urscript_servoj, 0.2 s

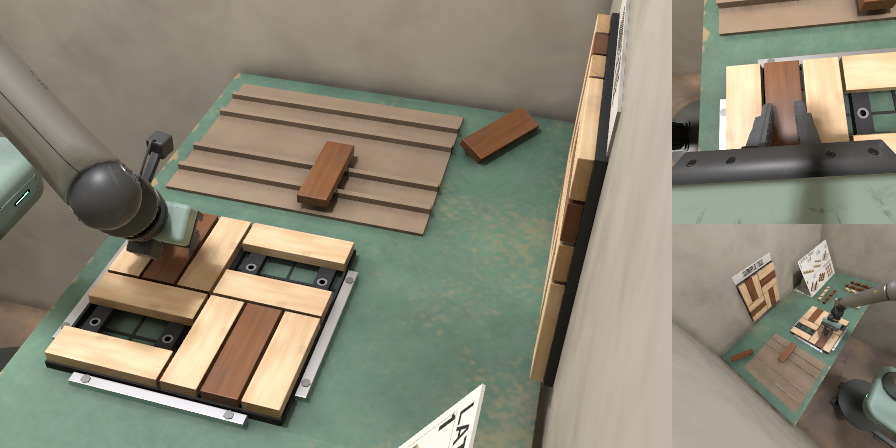R joints 33 30 18 109 -147 -60 -128, 501 -15 41, 0 63 -78, 100 0 0, 24. Torso joints 406. Camera 954 -769 765, -23 74 -64, 96 29 -1
servoj([0.5776, 0.5175, 0.3189, 1.8939, -2.5638, -1.0449, -2.2262])
rq_move(200)
set_torso([0.406])

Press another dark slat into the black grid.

servoj([0.5735, 0.5051, 0.3166, 1.8936, -2.5692, -1.0497, -2.2153])
set_torso([0.405])
